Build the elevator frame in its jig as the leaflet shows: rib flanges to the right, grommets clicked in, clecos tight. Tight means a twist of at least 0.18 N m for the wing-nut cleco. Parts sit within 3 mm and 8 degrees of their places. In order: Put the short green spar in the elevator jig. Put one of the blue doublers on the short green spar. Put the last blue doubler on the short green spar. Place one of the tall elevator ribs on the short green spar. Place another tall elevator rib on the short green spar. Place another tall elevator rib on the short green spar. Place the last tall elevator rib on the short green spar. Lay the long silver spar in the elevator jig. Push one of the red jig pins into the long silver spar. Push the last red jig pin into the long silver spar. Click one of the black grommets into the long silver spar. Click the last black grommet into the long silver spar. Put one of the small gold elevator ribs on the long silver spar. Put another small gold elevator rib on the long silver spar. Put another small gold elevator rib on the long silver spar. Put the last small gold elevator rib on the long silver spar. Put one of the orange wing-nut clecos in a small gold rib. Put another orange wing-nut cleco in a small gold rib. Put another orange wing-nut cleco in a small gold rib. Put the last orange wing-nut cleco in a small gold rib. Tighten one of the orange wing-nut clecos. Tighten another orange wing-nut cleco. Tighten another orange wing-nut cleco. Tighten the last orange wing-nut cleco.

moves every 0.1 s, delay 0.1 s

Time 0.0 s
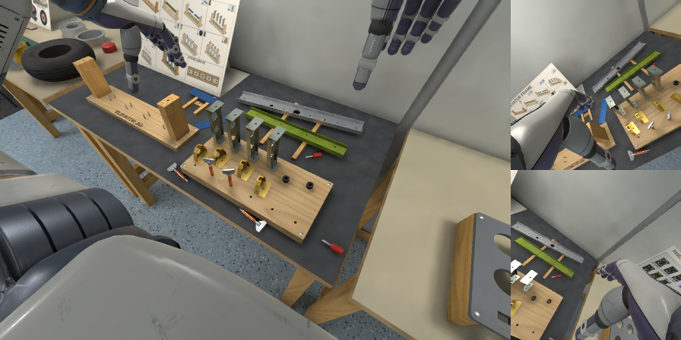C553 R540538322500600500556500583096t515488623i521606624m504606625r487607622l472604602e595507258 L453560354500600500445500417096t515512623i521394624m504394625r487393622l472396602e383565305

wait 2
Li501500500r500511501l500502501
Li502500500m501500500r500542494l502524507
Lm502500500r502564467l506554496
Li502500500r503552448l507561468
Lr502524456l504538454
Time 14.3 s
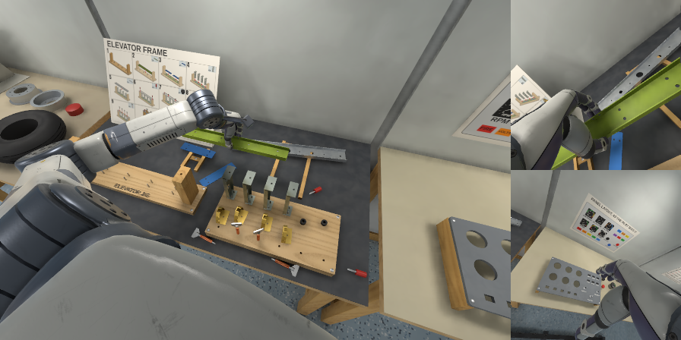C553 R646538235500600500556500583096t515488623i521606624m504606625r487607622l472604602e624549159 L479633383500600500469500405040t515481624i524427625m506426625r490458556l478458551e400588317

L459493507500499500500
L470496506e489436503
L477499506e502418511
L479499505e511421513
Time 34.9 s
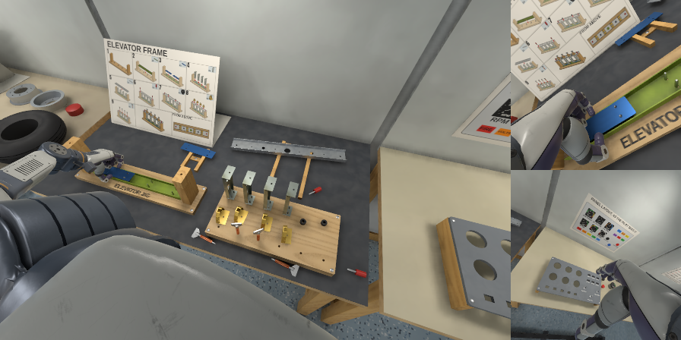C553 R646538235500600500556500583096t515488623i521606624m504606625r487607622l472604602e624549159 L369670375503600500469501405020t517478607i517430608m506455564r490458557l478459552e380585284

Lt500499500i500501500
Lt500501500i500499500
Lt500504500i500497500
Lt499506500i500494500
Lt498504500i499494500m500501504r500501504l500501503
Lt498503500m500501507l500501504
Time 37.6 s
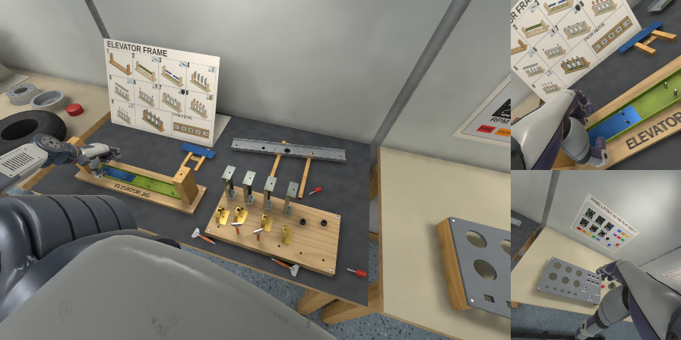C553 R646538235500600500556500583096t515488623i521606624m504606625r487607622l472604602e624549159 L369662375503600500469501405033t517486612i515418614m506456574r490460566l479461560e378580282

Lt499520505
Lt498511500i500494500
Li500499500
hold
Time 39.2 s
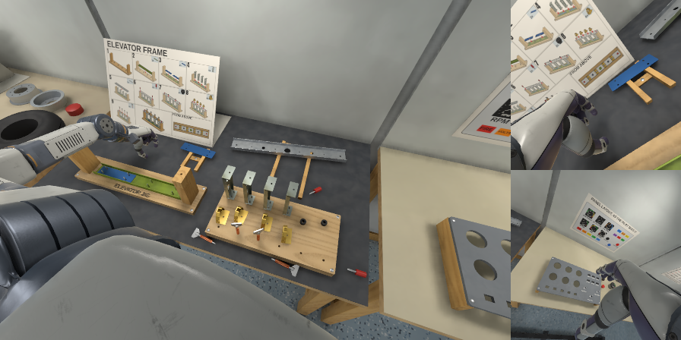C553 R646538235500600500556500583096t515488623i521606624m504606625r487607622l472604602e624549159 L403658395501600501464501407025t515480625i515423625m506456574r490460566l479461560e383578298

L534502525t500491500i500512500
L534505524t500490500i501512500e522528516
L534508523501501500500t501496499i501506499e526537514
L532509520t502481494i503519493m500500498r500500498l500499498
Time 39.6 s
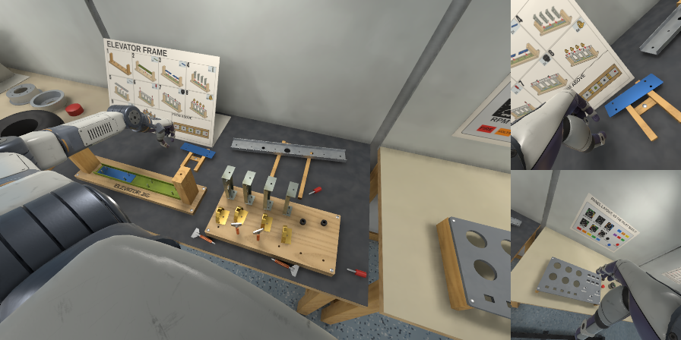C553 R646538235500600500556500583096t515488623i521606624m504606625r487607622l472604602e624549159 L418659406500600500463500407008t515470625i515438626m506456574r490460566l479461560e390582309

L525508516t501496499i501505499m499500500r501500500l500500499
L515505510500500500500t502483494i503517494m500500498r500500498l500500498
L506502504t499503502i499494503m500500501r500500501l500500501
L501500500t500497499i500502499
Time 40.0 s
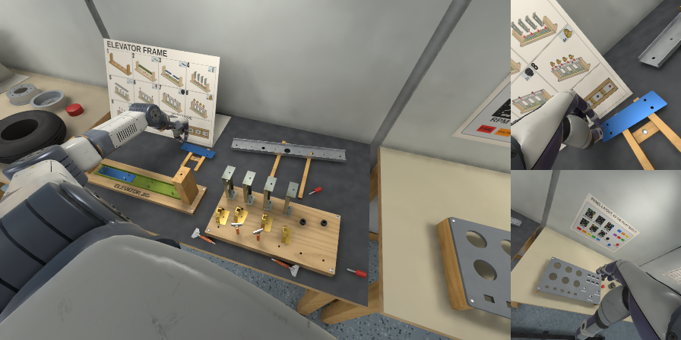C553 R646538235500600500556500583096t515488623i521606624m504606625r487607622l472604602e623549159 L429662413500600500462500408000t516460622i517449623m506456573r490460565l479461558e399592314

Lt499502501i499497501m500500497r500499498l500499498
Lt499503501i499496501m500500501r500500501l500500501
L500504500i499495502
L501511500t500502501m500500502r500500502l500500501
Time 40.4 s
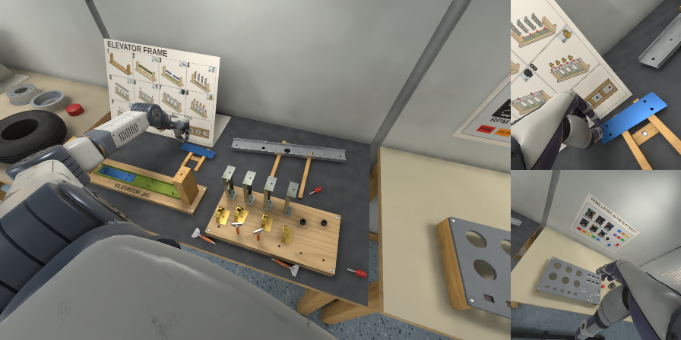C553 R646538235500600500556500583096t515488623i521606624m504606625r487607622l472604602e624549159 L429662413500600500462500408000t515462623i516446624m506456572r490459564l478460558e400592315

L501515500l501500500
L500514500500499500500
L500512500
L500510500
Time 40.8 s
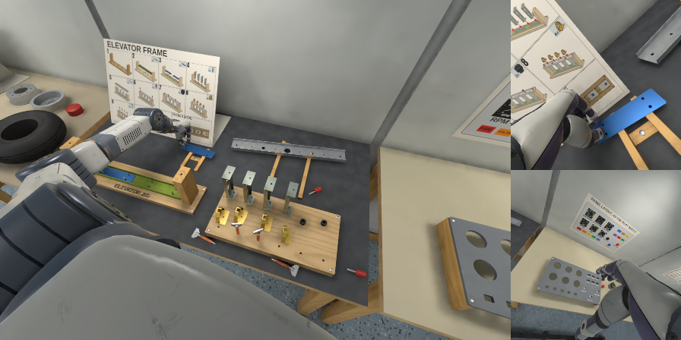C553 R646538235500600500556500583096t515488623i521606624m504606625r487607622l472604602e624549159 L429667413500600500462500407000t515464624i516442626m506456574r490460566l479461559e402595315

L500507500
hold
hold
hold
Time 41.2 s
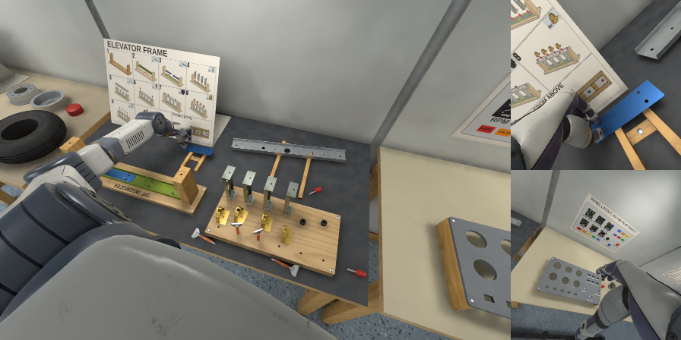C553 R646538235500600500556500583096t515488623i521606624m504606625r487607622l472604602e624549159 L429670413500600500463500407000t515464624i516443626m506456574r490460566l479461559e403597315

L499500498
L498501495
L496501491
L495500488
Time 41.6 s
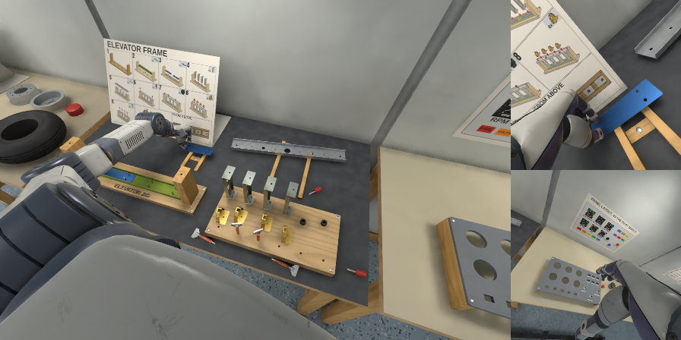C553 R646538235500600500556500583096t515488623i521606624m504606625r487607622l472604602e624549159 L429670412500600500463500407000t515464624i516443626m506456574r490460566l479461559e402596314

L495495490
L497492494t500506500i499494499
L499490497t500509500i499489499
L500488499i499491500
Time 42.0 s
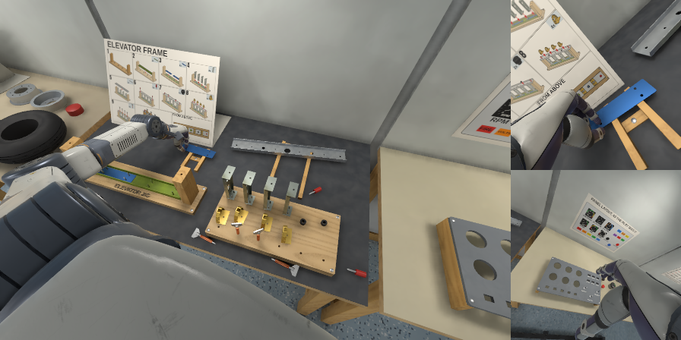C553 R646538235500600500556500583096t515488623i521606624m504606625r487607622l472604602e624549159 L427669408500600500463500407001t515465624i516442625m506456574r490460566l479461559e398593311

L500492500
Li500500501
hold
hold
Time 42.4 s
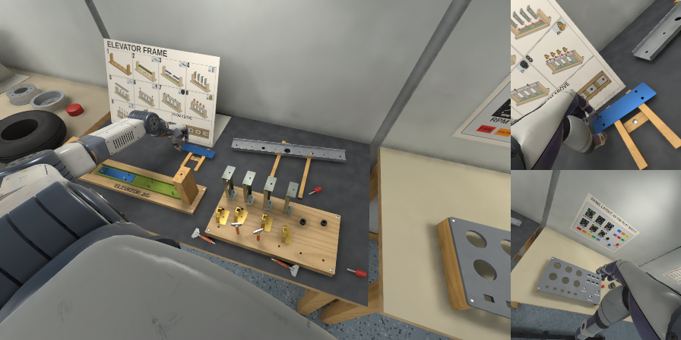C553 R646538235500600500556500583096t515488623i521606624m504606625r487607622l472604602e624549159 L427665408500600500463500407012t515472624i515433626m506456574r490460566l479461559e396591311

L505501500499500500500t500511500i500489499
L510501500
L512500500499499500500i500491500
L512500500498499500500
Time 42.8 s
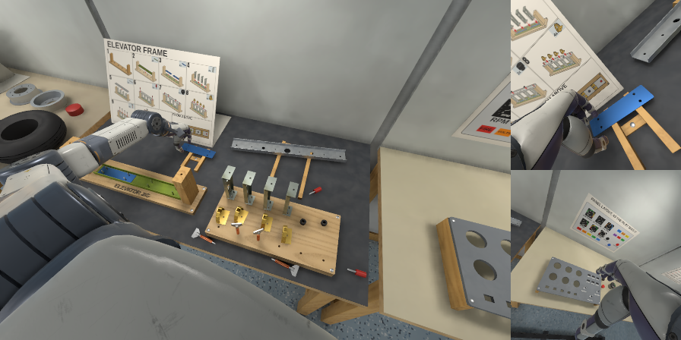C553 R646538235500600500556500583096t515488623i521606624m504606625r487607622l472604602e624549159 L430666408500600499463499407026t515481624i515424625m506456574r490460566l479461559e397592311

L513501500
L513502499499500501500
L513501499499499501500
L512500500498499501500
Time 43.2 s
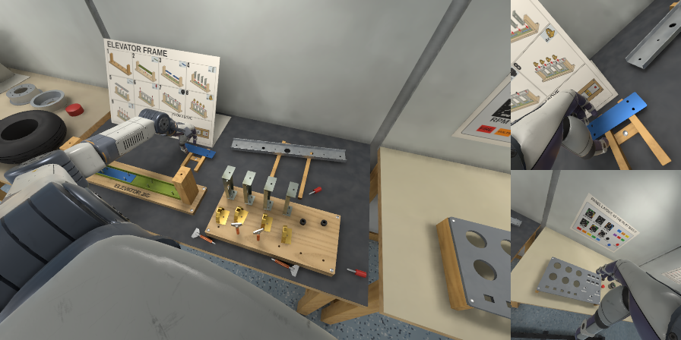C553 R646538235500600500556500583096t515488623i521606624m504606625r487607622l472604602e624549159 L435666407499600497464497407029t515483624i515423626m506456574r490460566l479461559e399593313

L512501500
L511503500499499500500
L509506499
L506507499499500500500
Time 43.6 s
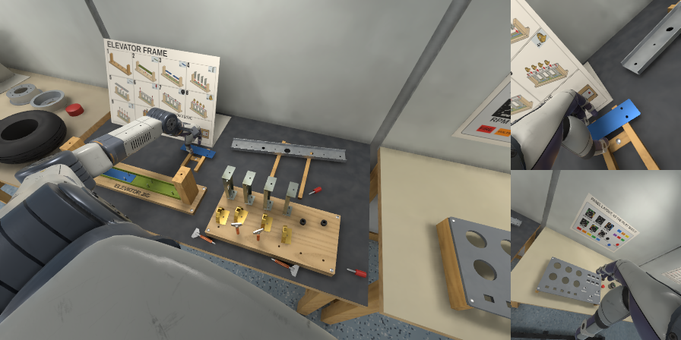C553 R646538235500600500556500583096t515488623i521606624m504606625r487607622l472604602e624549159 L440667407499600495465495406029t515483624i515423626m506456574r490460566l479461559e401595314

L502509500
L500509500
L499507498
L499504496
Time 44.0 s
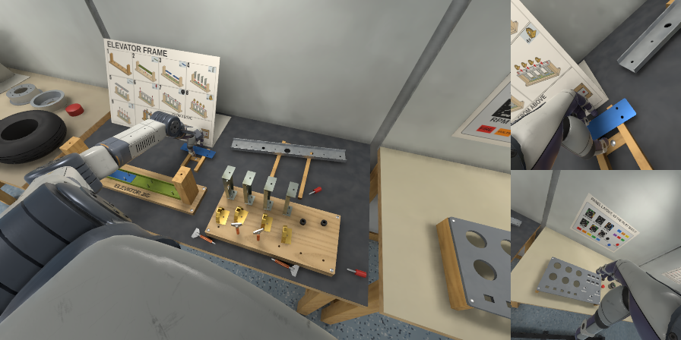C553 R646538235500600500556500583096t515488623i521606624m504606625r487607622l472604602e624549159 L441671407499600494465494407029t515483624i515423626m506456574r490460566l479461559e403597314

L498502493
L497501492
L496500491
L497499492
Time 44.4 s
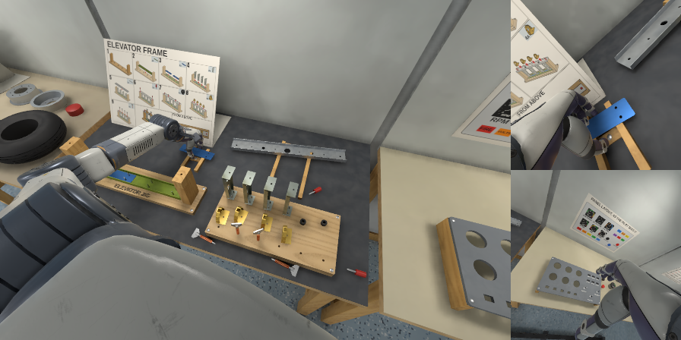C553 R646538235500600500556500583096t515488623i521606624m504606625r487607622l472604602e624549159 L440672404498600494465494407029t515483624i515423626m506456574r490460566l479461559e401597313

L498495495
L499491497
L498487497
L499486496
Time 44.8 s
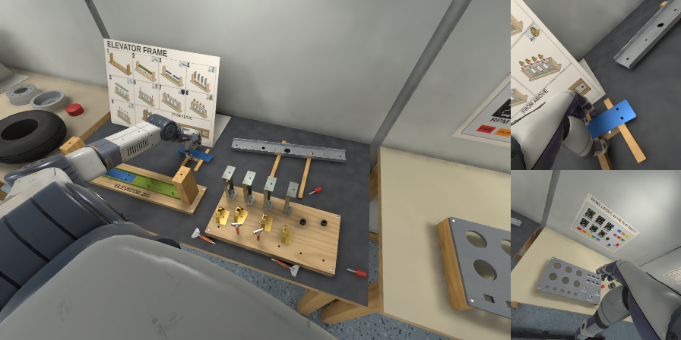C553 R646538235500600500556500583096t515488623i521606624m504606625r487607622l472604602e624549159 L439668402498600494465494407029t515483624i515423626m506456574r490460566l479461559e397593311

L499490497
hold
hold
L500500500
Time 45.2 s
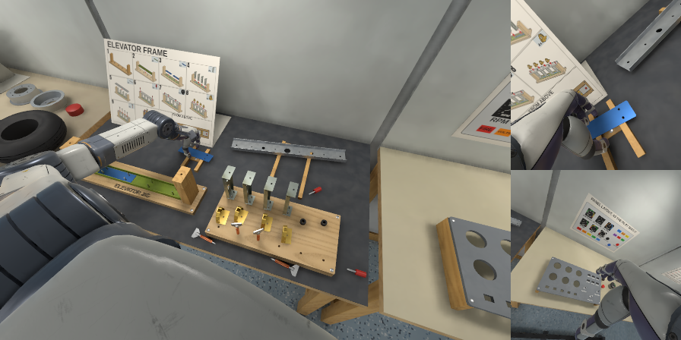C553 R646538235500600500556500583096t515488623i521606624m504606625r487607622l472604602e624549159 L439665401498600495465494407029t515483624i515423626m506456574r490460566l479461559e396591311

hold
Lt500503501i500496501
Lt500512502i499486501
Lt500521500i500478499
Lt500524498i500477497
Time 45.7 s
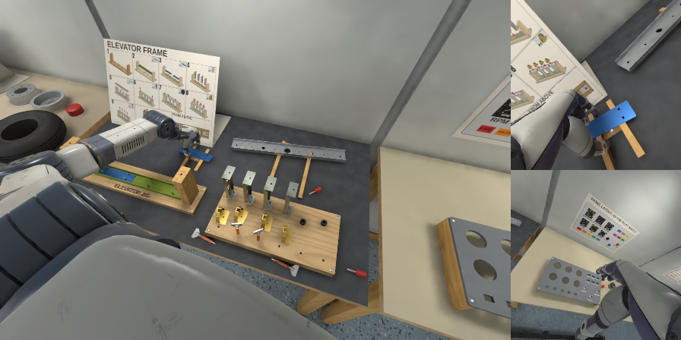C553 R646538235500600500556500583096t515488623i521606624m504606625r487607622l472604602e624549159 L439665401499600494465494407035t515488625i515417627m506456574r490460566l479461559e396591311

Lt501518497
Lt500509498
Lt500503499
hold
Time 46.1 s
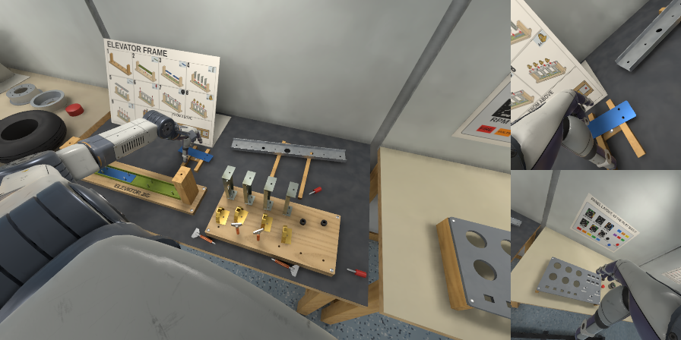C553 R646538235500600500556500583096t515488623i521606624m504606625r487607622l472604602e624549159 L439665401498600494465494407071t515511623i515395624m506456574r490460566l479461559e396591311

L500498500
L500490500
L500480500t500490502i500505502
L500469501t500484500i500511501e490476504
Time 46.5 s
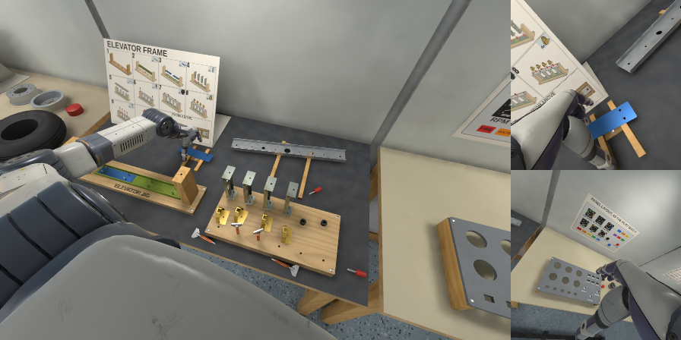C553 R646538235500600500556500583096t515488623i521606624m504606625r487607622l472604602e624549159 L439663401498600494465494407071t515512623i515395624m506456574r490460566l479461559e395590310

L501465502501501500500t500484498i500511501
L501485503503503499500t500489493i500512496
L501510504503504498500t501489487i500512489
L500527505502503499500t501490486i501514483
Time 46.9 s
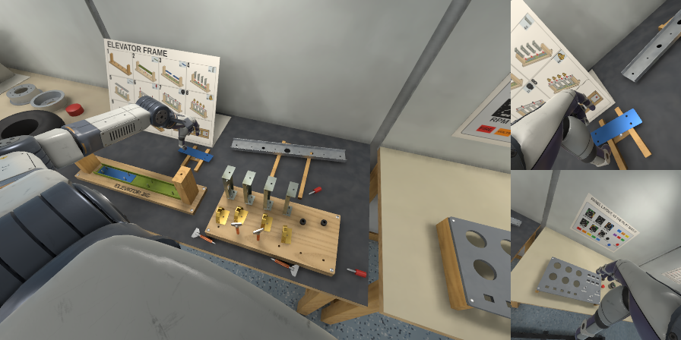C553 R646538235500600500556500583096t515488623i521606624m504606625r487607622l472604602e624549159 L439654402499600497462497407044t515493620i515411623m506456574r490460566l479461559e392582312

L500533504502502499500t500495491i501509486
L500531502t500497495i501503493
L500523500t500498499i500500502
L500512500t501492497i501506500m500500498r500500498l500500498
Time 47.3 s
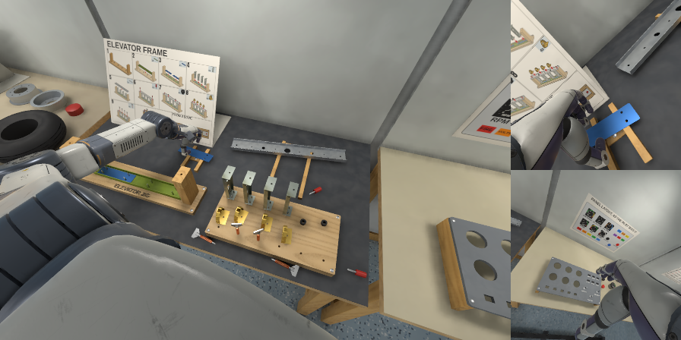C553 R646538235500600500556500583096t515488623i521606624m504606625r487607622l472604602e624549159 L439666403500600499460499408030t516485608i516422608m506456574r490460566l479461559e396591311

Lt500498500i500503498m499500500r500500499l500501500
Lt500495499i501507496m500500498r500500498l500500499
Lt500503500i500497499m500500501r500500501l500500501
L500502500t500503500
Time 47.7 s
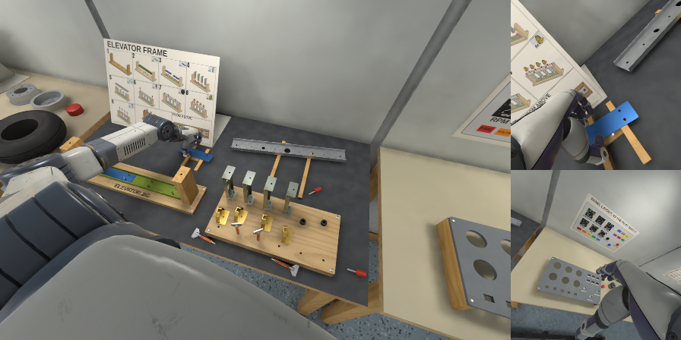C553 R646538235500600500556500583096t515488623i521606624m504606625r487607622l472604602e624549159 L439668403500600499460500408023t516480607i517427606m506456573r490460564l479461558e397593311

L500508500i499495501m500500502
L501514499500500501500
L501516499
L500513500
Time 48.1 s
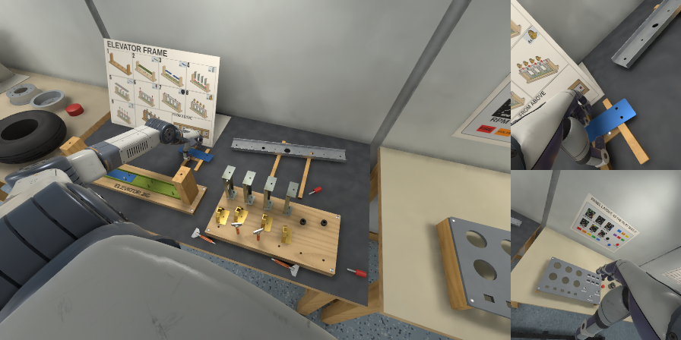C553 R646538235500600500556500583096t515488623i521606624m504606625r487607622l472604602e624549159 L439673403499600499460499408029t516483607i516423607m506456574r490460566l479461559e399596311

L500508501
hold
hold
Lt501494499i501505500
hold
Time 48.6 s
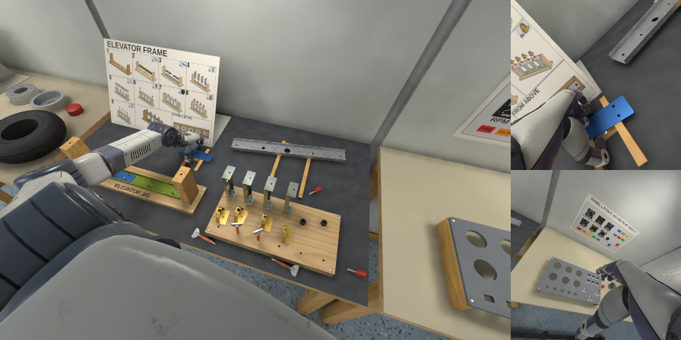C553 R646538235500600500556500583096t515488623i521606624m504606625r487607622l472604602e624549159 L439675403499600499460499408029t516483607i516423607m506456574r490460566l479461559e400597311

Li501505500
Li500505500
Li500505500
Lt500502500i499500500
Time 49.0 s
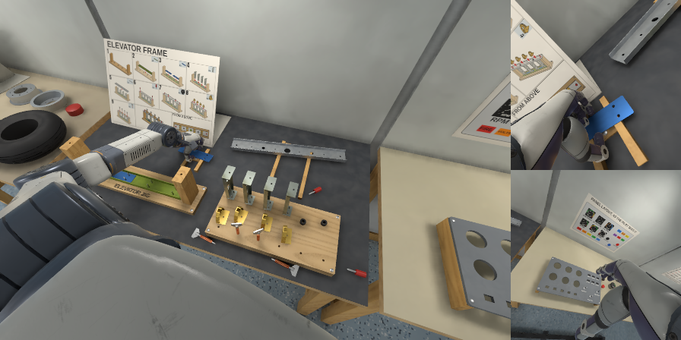C553 R646538235500600500556500583096t515488623i521606624m504606625r487607622l472604602e624549159 L439675403499600499460499408020t517478606i517428607m506456574r490460566l479461559e400597311

Lt499500499i500501499m500500499
Lt500497499i501503498m500500497r500500497l500500498
Lt500495499i501506498l501500497
Lt500495499i501507499m500500497r500500497
Lt500494499m500500497r500500497l501499497
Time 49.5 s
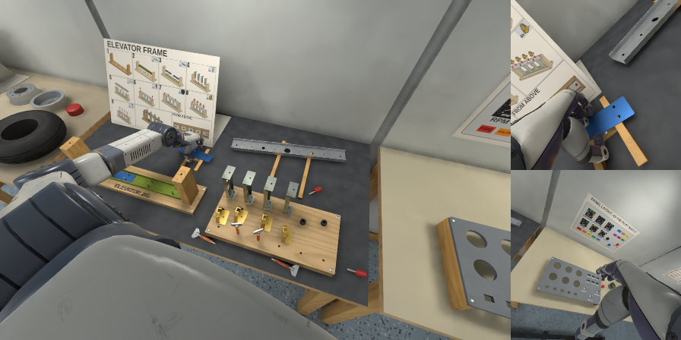C553 R646538235500600500556500583096t515488623i521606624m504606625r487607622l472604602e624549159 L439675403499600499460499408020t517478606i517430607m506456572r490460564l479461558e400597311

Li501508498m500500497r500500497
Lt500493498m500500497l500500498
L500500500m500500497r500500497l500500498
L499495499
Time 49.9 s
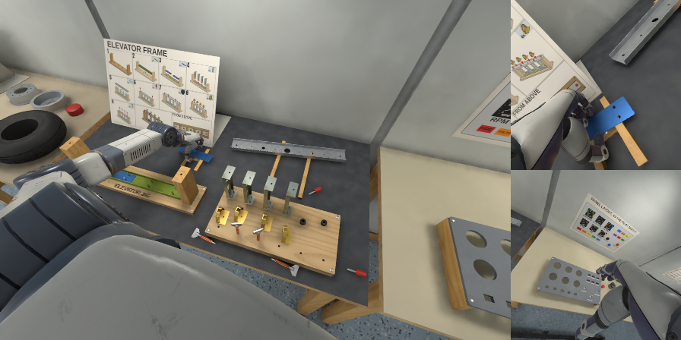C553 R646538235500600500556500583096t515488623i521606624m504606625r487607622l472604602e624549159 L439675403499600499460499408020t517478607i517430608m506456568r490460560l479460555e400597311

L497488498m500500497r500499497l500499498
L491481492
L486477485m500500497
L483479482m500499498r499499499l500499499
